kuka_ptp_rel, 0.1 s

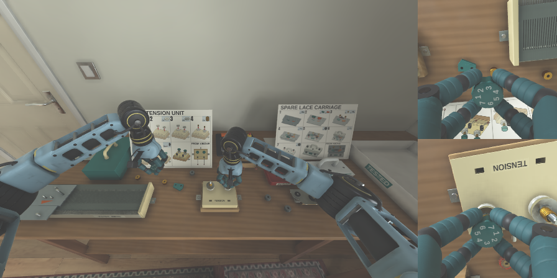R joints 62 26 -67 97 -115 102 161, 466 -80 93, 0 -1 -100, 15 99 -1, 7, tips 19 -12 130, 19 10 131, -19 14 130, -19 -14 131. L joints 74 49 -66 106 -97 104 137, 464 201 183, 0 -1 -100, 12 99 -1, 9, tips 19 13 131, 19 -13 130, -19 -13 131, -19 15 131. Torso joints 682. Base. Head 0 40. Camera 140 0 597, 76 0 -65, 0 -100 0

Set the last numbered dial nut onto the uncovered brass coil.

R: PTP_REL {A1 0.05, A2 -0.11, A3 -0.02, A4 -0.26, A5 0.13, A6 0.03, A7 -0.02}
R: GRIP(0.0)
R: SET_thumb({thumb_x 0.6, thumb_y -2.3, thumb_z 0.3})
R: SET_index({index_x 0.0, index_y 2.8, index_z 0.2})
R: SET_middle({middle_x 0.0, middle_y 2.0, middle_z 0.2})
R: SET_ring({ring_x 0.0, ring_y -2.6, ring_z 0.3})
L: PTP_REL {A1 0.01, A2 -0.03, A3 -0.01, A4 -0.05, A5 -0.01, A6 0.00, A7 -0.02}
L: GRIP(0.0)
